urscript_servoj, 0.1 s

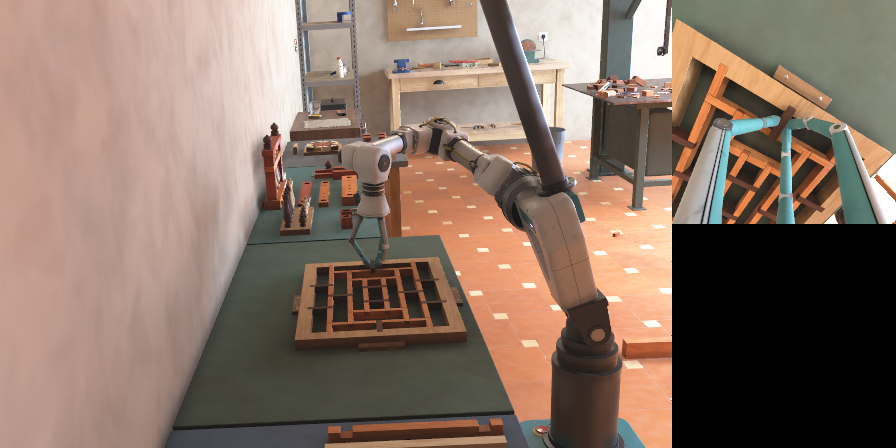R joints 144 64 -116 117 -78 89 48, 504 -258 32, 4 -3 -100, -100 -2 -4, 6, tips 0 -12 198, 4 7 197, -4 7 196. Torso joints 125. Base. Camera 555 1545 710, 2 -96 -29, -100 -1 -6
servoj([2.5189, 1.1230, -2.0299, 2.0450, -1.3553, 1.5515, 0.8391])
rq_move(247)
set_thumb([0.000, -0.012, 0.198])
set_index([0.004, 0.007, 0.197])
set_middle([-0.004, 0.007, 0.196])
set_torso([0.125])
set_base([0.000, 0.000, 0.0000])

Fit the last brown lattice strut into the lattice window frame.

servoj([2.5137, 1.1176, -2.0331, 2.0448, -1.3614, 1.5499, 0.8539])
rq_move(228)
set_thumb([0.000, 0.010, 0.190])
set_index([-0.016, -0.009, 0.185])
set_middle([0.016, -0.009, 0.185])
set_base([0.000, 0.000, -0.0001])
